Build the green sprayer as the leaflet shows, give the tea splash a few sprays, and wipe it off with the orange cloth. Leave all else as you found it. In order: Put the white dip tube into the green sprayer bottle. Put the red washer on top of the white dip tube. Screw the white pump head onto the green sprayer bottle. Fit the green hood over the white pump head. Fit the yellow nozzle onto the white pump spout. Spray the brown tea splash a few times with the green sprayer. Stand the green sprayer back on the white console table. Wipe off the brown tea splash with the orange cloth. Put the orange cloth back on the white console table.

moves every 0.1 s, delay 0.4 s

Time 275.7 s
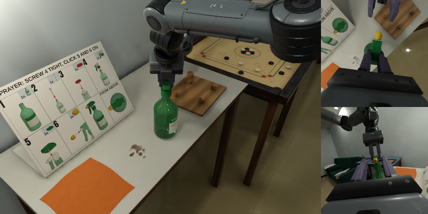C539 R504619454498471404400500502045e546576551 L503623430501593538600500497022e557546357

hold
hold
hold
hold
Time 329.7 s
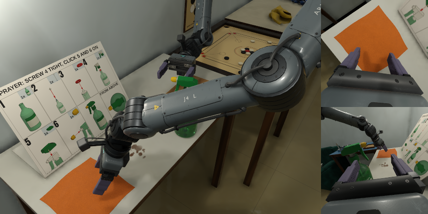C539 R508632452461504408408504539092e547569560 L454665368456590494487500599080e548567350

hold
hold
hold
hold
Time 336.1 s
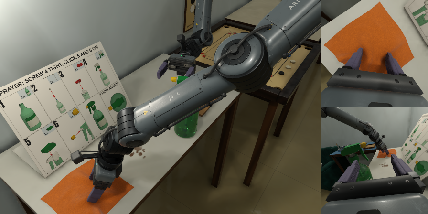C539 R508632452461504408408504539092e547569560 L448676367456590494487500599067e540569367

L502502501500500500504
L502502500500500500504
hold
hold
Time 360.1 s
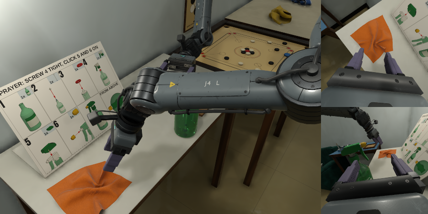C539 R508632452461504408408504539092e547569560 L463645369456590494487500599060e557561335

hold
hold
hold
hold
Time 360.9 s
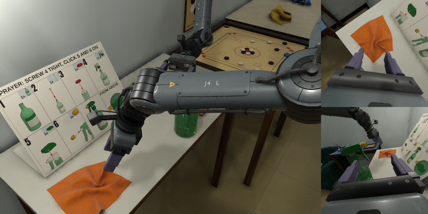C539 R508632452461504408408504539092e547569560 L463645369456590494487500599060e557561335

hold
hold
hold
hold
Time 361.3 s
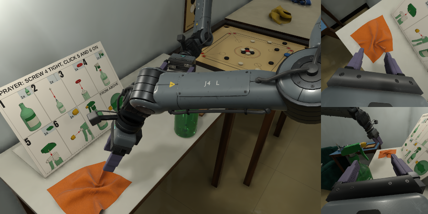C539 R508632452461504408408504539092e547569560 L463645369456590494487500599060e557561335

hold
hold
hold
hold
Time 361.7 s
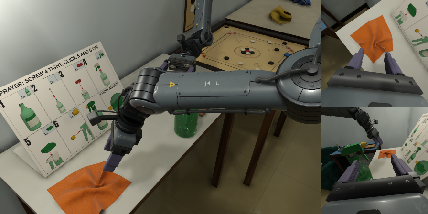C539 R508632452461504408408504539092e547569560 L463645369456590494487500599060e557561335

hold
hold
hold
hold
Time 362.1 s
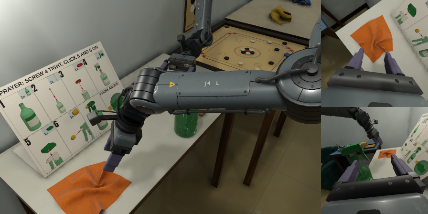C539 R508632452461504408408504539092e547569560 L463645369456590494487500599060e557561335

hold
hold
hold
hold
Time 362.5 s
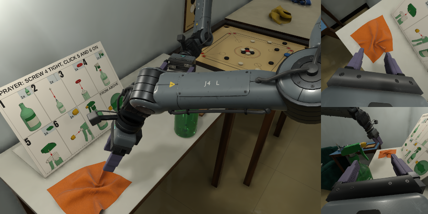C539 R508632452461504408408504539092e547569560 L463645369456590494487500599060e557561335

hold
hold
hold
hold
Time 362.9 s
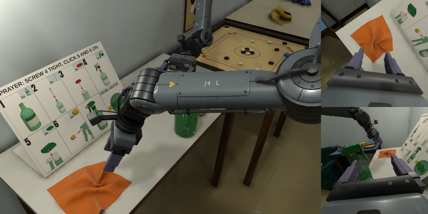C539 R508632452461504408408504539092e547569560 L463645369456590494487500599060e557561335

hold
hold
hold
hold
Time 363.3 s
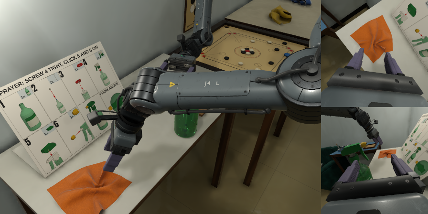C539 R508632452461504408408504539092e547569560 L463645369456590494487500599060e557561335

hold
hold
hold
hold
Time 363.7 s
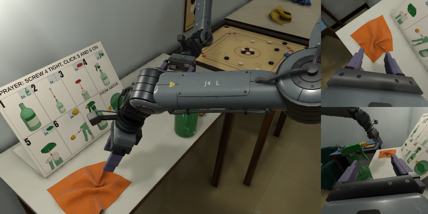C539 R508632452461504408408504539092e547569560 L463645369456590494487500599060e557561335

hold
hold
hold
hold
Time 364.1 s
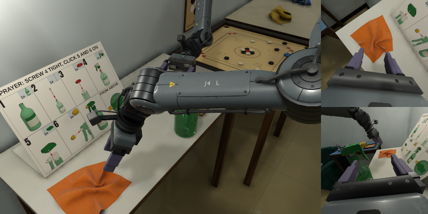C539 R508632452461504408408504539092e547569560 L463645369456590494487500599060e557561335

hold
hold
hold
hold
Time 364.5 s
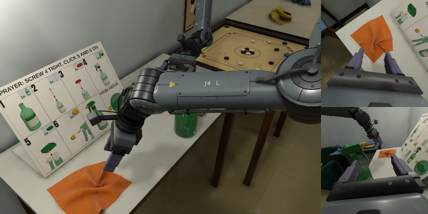C539 R508632452461504408408504539092e547569560 L463645369456590494487500599060e557561335

hold
hold
hold
hold
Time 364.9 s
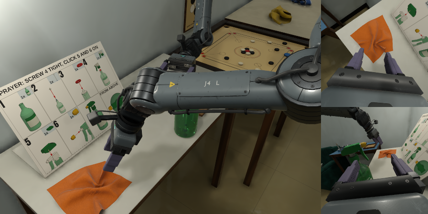C539 R508632452461504408408504539092e547569560 L463645369456590494487500599060e557561335

hold
hold
hold
hold
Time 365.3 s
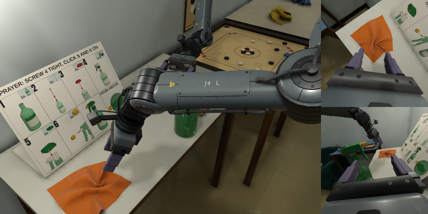C539 R508632452461504408408504539092e547569560 L463645369456590494487500599060e557561335

hold
hold
hold
hold
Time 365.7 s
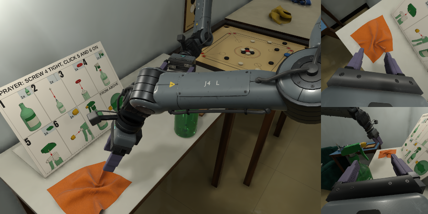C539 R508632452461504408408504539092e547569560 L463645369456590494487500599060e557561335

hold
hold
hold
hold
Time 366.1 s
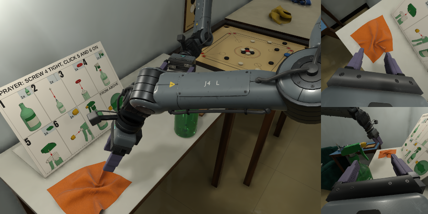C539 R508632452461504408408504539092e547569560 L463645369456590494487500599060e557561335

hold
hold
hold
hold
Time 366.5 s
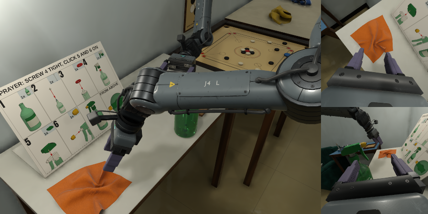C539 R508632452461504408408504539092e547569560 L463645369456590494487500599060e557561335

hold
hold
hold
R505490511
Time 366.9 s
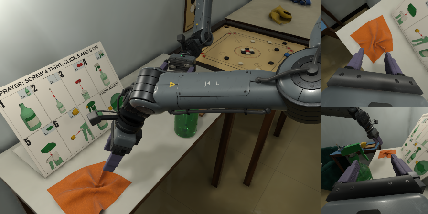C539 R508632452461504408408504539092e547569560 L463645369456590494487500599060e557561335

R510480522
R511476529
R511476527
R511476525
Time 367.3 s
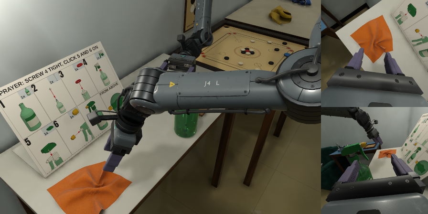C539 R509632452461504408408504539092e547567562 L463645369456590494487500599060e557561335

R510478523
R506487515
R502496505
hold
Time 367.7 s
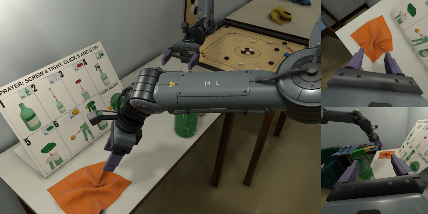C539 R514621464460504408408504540092e551557575 L463645370456590494487500599060e557561335

R500500499
hold
hold
hold
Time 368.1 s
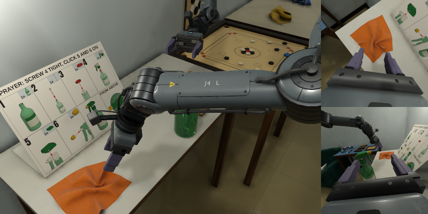C539 R516617469461504408408504540092e553553579 L463645369456590494487500599060e557561335

hold
hold
hold
hold
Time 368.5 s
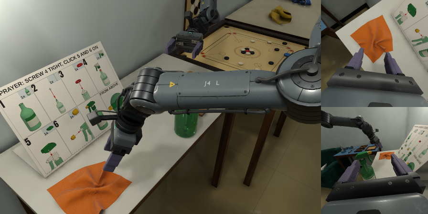C539 R516617469461504408408504540092e553553579 L463645369456590494487500599060e557561335

hold
hold
hold
hold
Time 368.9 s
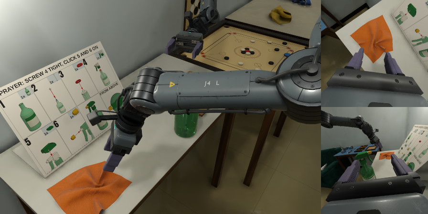C539 R516617469461504408408504540092e553553579 L463645369456590494487500599060e557561335

hold
hold
hold
hold
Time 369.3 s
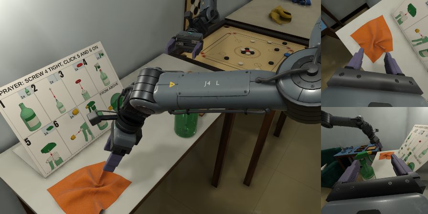C539 R516617469461504408408504540092e553553579 L463645369456590494487500599060e557561335

hold
hold
hold
hold
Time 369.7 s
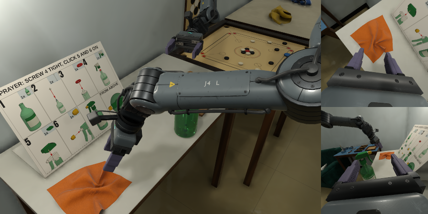C539 R516617469461504408408504540092e553553579 L463645369456590494487500599060e557561335

hold
hold
hold
hold
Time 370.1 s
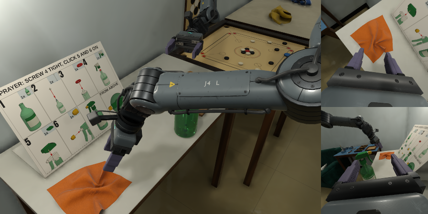C539 R516617469461504408408504540092e553553579 L463645369456590494487500599060e557561335

hold
hold
hold
hold
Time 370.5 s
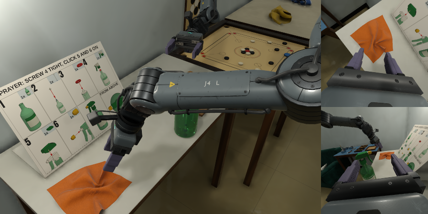C539 R516617469461504408408504540092e553553579 L463645369456590494487500599060e557561335

hold
hold
hold
hold
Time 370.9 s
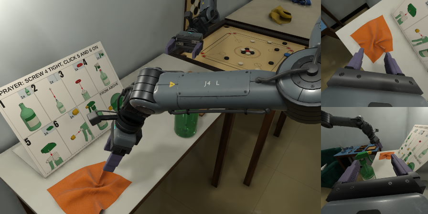C539 R516617469461504408408504540092e553553579 L463645369456590494487500599060e557561335

done
